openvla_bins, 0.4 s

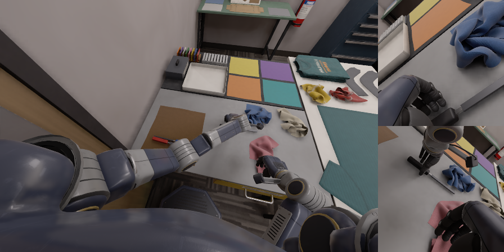R 313 193 572, 0 53 85, 21 -83 52, 29, tips 15 25 124, 21 69 126, 4 69 125, -12 70 122, -27 71 109. L 265 5 806, 0 52 85, -18 84 -52, 42, tips 15 -18 125, 21 -75 125, 4 -75 126, -13 -76 122, -27 -78 109. Base. Head 12 58. Camera 1462, 0 -53 -85

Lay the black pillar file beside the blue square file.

128 128 128 128 128 128 77 128 128 128 128 128 128 128 128 128 128 128 128 128 128 128 128 127 127 128 128 128 69 128 120 128 128 136 128 128 136 128 128 136 128 128 135 128 128 128 128 128 128
